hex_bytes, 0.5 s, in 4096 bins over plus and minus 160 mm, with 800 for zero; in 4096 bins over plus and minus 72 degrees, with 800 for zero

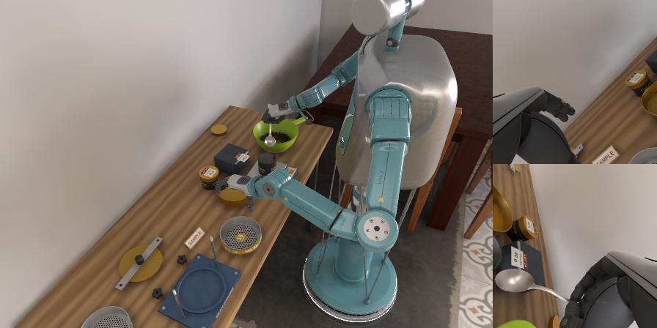R 48 876 1282, -38 85 38, -93 -32 -20, 0, tips 18 37 106, 19 55 109, 6 34 94. L -84 829 793, -25 95 16, 80 30 -52, 96, tips 15 12 123, 21 -106 124, 4 -106 125. Base. Camera 1076, -4 65 76, 100 6 0

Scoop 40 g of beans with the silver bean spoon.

24959EAFC8759C27DEFEC800800800800800800800800800800800800800800800000800800800800800800800800800800800800
